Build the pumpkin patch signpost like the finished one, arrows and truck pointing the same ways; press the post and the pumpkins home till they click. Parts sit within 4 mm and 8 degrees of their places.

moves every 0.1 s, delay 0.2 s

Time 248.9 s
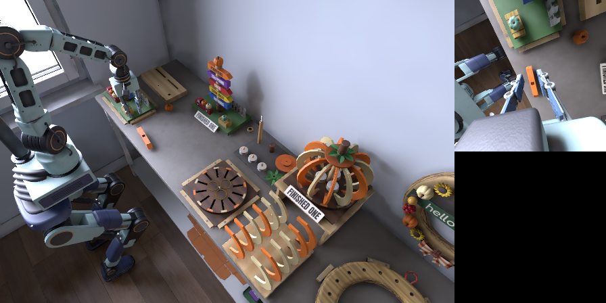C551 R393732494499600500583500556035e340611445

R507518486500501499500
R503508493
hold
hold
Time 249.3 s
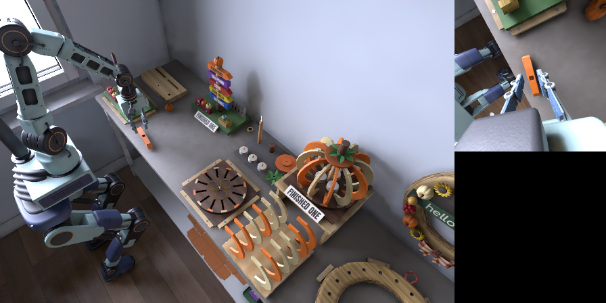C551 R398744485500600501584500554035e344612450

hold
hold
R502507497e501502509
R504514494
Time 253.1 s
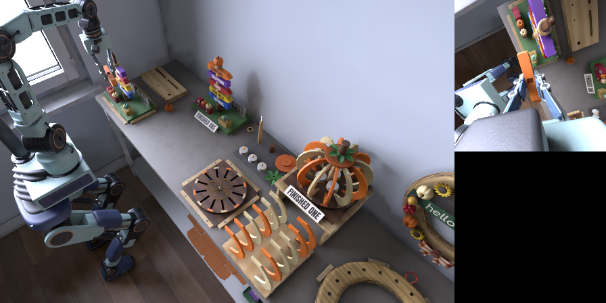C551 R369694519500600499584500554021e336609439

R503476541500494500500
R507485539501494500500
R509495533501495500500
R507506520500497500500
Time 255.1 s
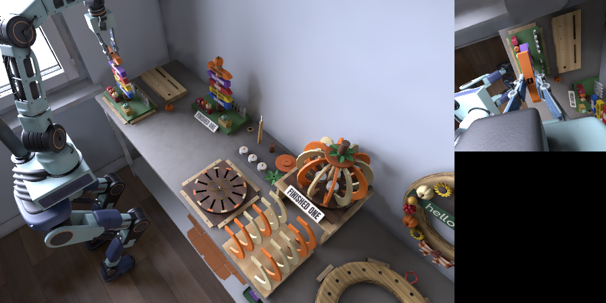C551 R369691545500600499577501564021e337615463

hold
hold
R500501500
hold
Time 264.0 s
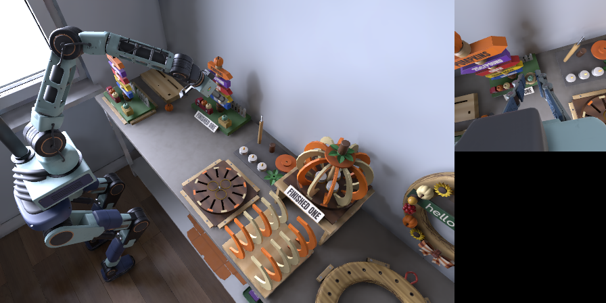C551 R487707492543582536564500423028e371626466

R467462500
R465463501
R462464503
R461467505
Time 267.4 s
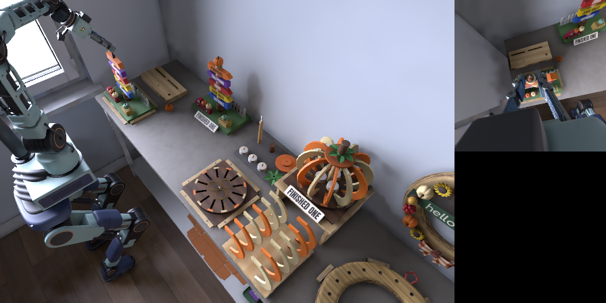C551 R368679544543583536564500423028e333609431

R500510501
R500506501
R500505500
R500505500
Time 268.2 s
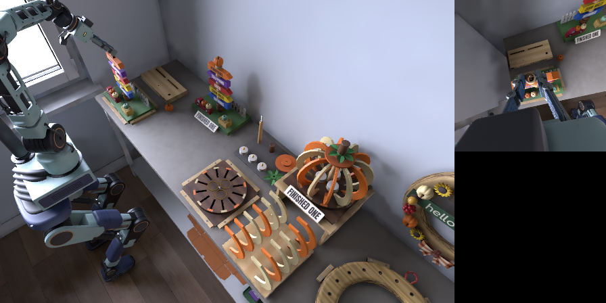C551 R368684545543583536564500423028e333609432

R500499501
R500495501
R500495500
R500498498
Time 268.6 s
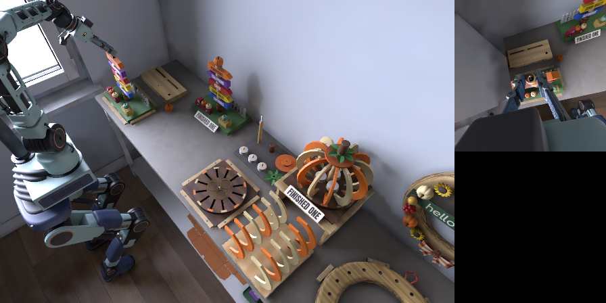C551 R368684545543583536564500423028e333609432

R500501498
R500502499
R500502500
R500503500
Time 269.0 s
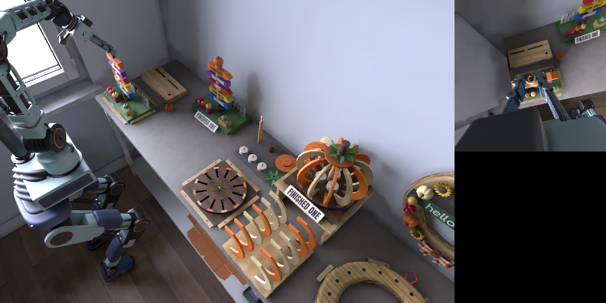C551 R368683544543583536564500423028e333609432

R500504500
R500504501
R500503500
R500501500
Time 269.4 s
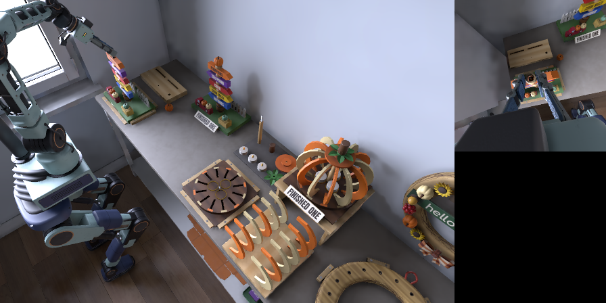C551 R368685544543583536564500423028e333609432

hold
hold
R500504500
R500507500
R500508500
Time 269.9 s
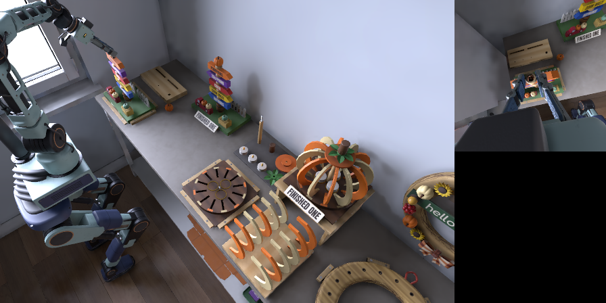C551 R368685544543583536564500423028e333609432

R500507500
hold
hold
R500500500
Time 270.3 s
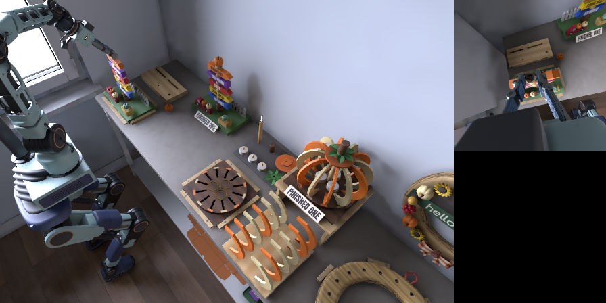C551 R368688544543583536564500423028e333609433

hold
hold
hold
R500500501500500500511
hold
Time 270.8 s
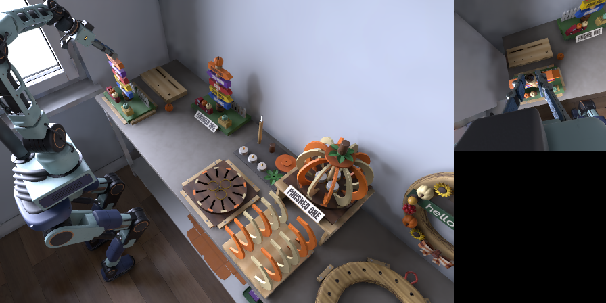C551 R368688544543583536564500423028e333609433

hold
hold
hold
hold
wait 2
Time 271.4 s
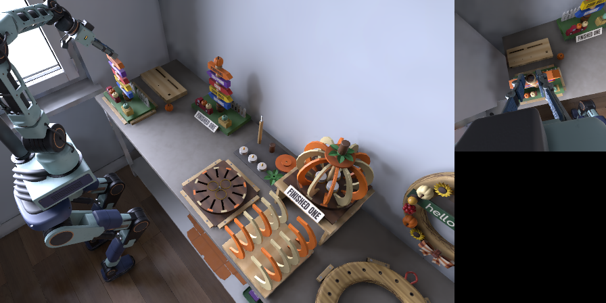C551 R368688544543583536564500423033e333609433

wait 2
R496493496
R491484492
R490476491499500501500
R494474495498499502504
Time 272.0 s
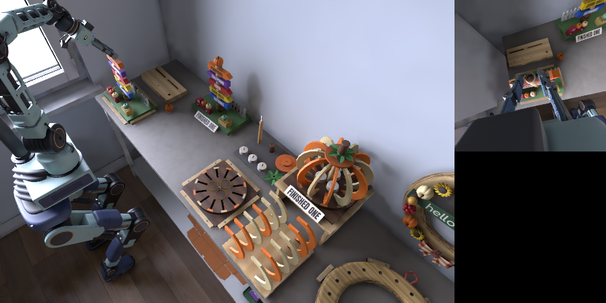C551 R367687544543583536564500423039e333609432

R511491508496498504500
R529514520493497505508
R537529520492496506500
R537534510493496506504
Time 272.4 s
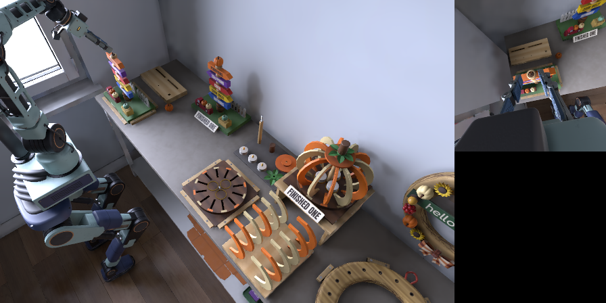C551 R366678543540585534565500424043e333609431

R536536501493496506500
R536539497493496506500
R534539494494496506500
R533539491494496506500
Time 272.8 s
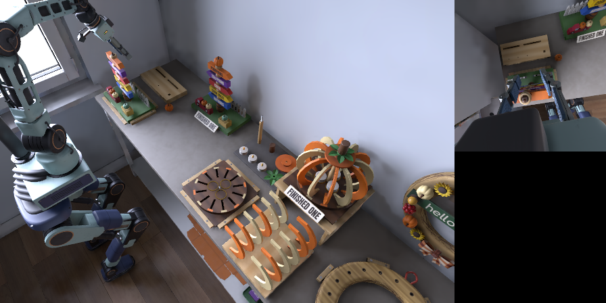C551 R382693548530592525570497429052e336611447

R532540490494496505500
R532540489494496505500
R531539488494496506500
R532540488493496506500
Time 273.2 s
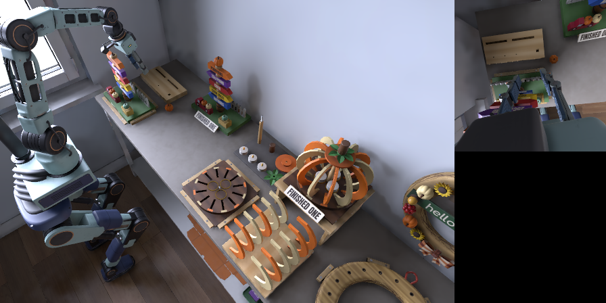C551 R397710544520597517574497433052e342614459

R531540488494496506500
R530538488495497506500
R530537488495497505500
R527534490495497505500
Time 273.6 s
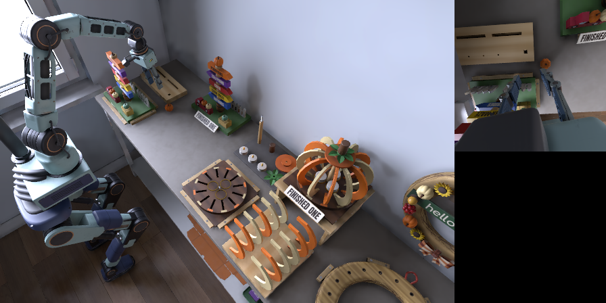C551 R411728539509599508579498438052e354621470

R520526492496497504500
R513516495498498502500
R506507497
R502502499500500500500
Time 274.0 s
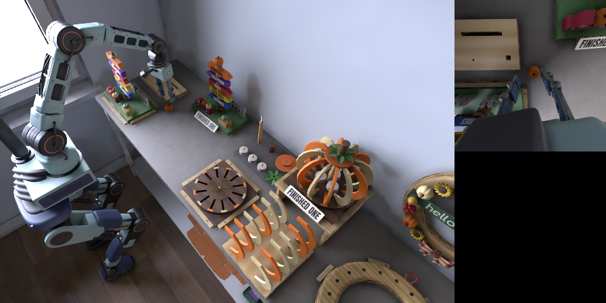C551 R422742535501600501581500442052e366631478

hold
hold
hold
R498507497
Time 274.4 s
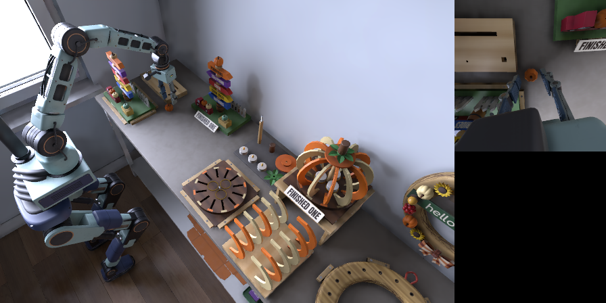C551 R424744534500600500582500443052e368632479

R495514494
R495520494
R497522496
R498520497
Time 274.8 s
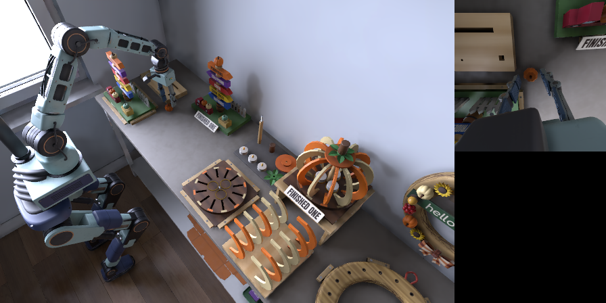C551 R423748532500600500582500442052e368632479

R499514499
R500507500
hold
R500500500
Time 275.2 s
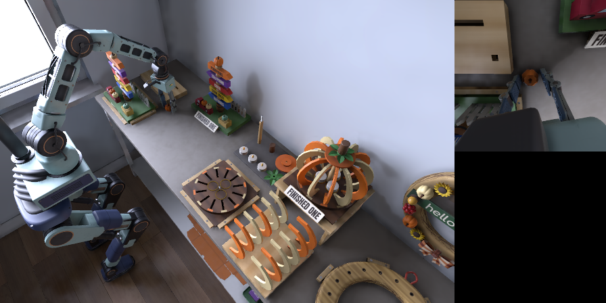C551 R422756531500600500582500442052e370634481

R500500500500500500474
hold
hold
hold
hold
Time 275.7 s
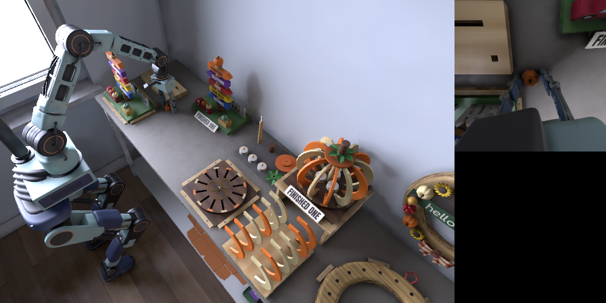C551 R422756531500600500582500442045e370634481

hold
hold
hold
R500491500
R499480500
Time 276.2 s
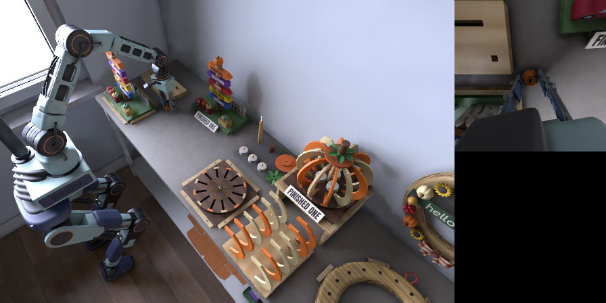C551 R422756531500600500582500442037e370634481

R494467501
R489460503
R484455505
R481455506
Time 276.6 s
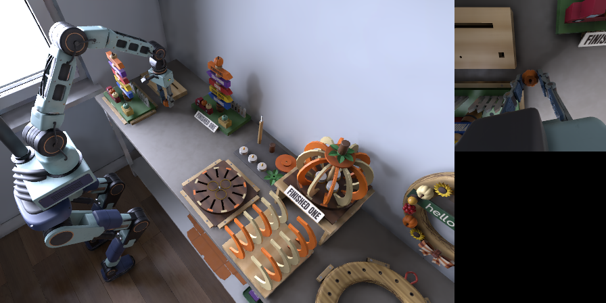C551 R420746532500600501582500442037e367631478

R480456507
R479455508
R479456507
R480456507
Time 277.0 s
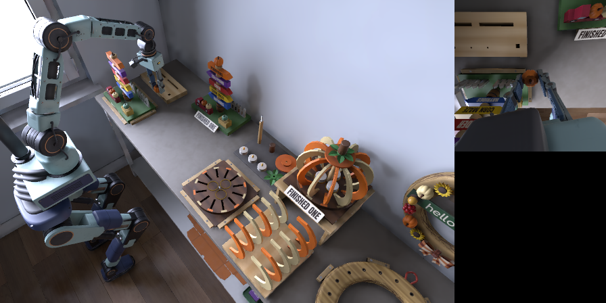C551 R412726535500600501582500442037e359624472

R480456506
R479456507
R478455507
R479457507
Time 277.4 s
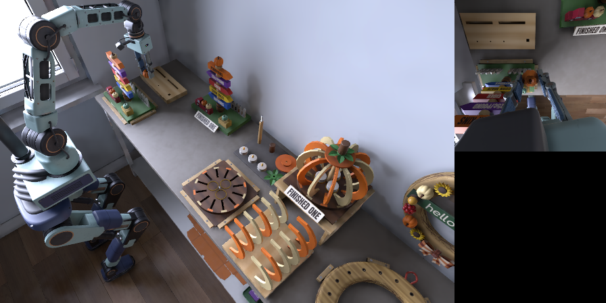C551 R403706538500600500582500442037e353619467

R478457508
R476459508
R471463510
R467469512
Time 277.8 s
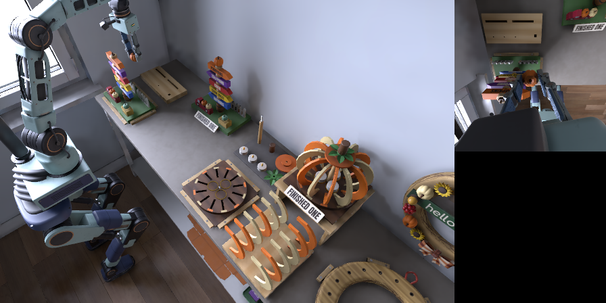C551 R393686541500600501582500442037e348617464

R464484513
R466500512
R474509509
R484511506
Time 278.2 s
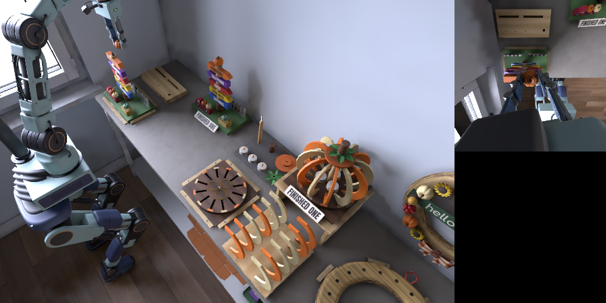C551 R378676546500600500582500442037e345617465

R493508502
hold
hold
hold
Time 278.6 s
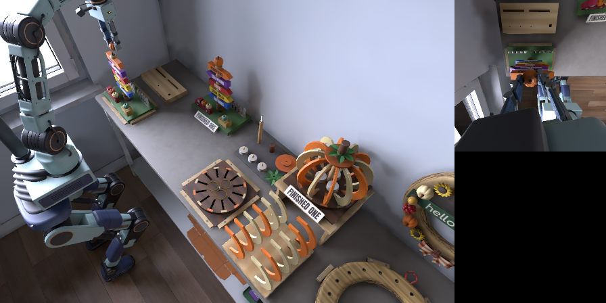C551 R372680548500600500582500442037e343616465

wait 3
R499500500
R498500498
R496501497
R496501496
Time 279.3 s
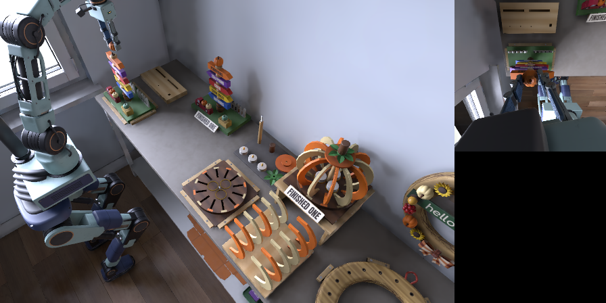C551 R372679548500600500582500442037e343616465

R496501496
R496501496
R496501497
R497503498
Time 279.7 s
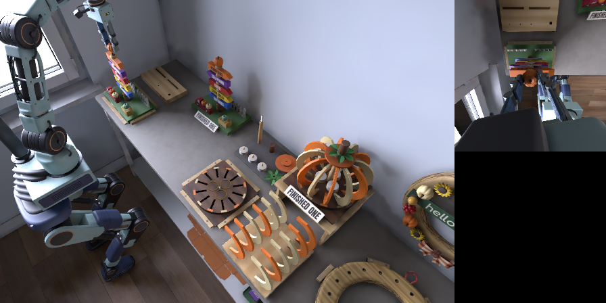C551 R370680546500600500582500442037e342615462

R499505499
R500505500
R500505500
R500507500
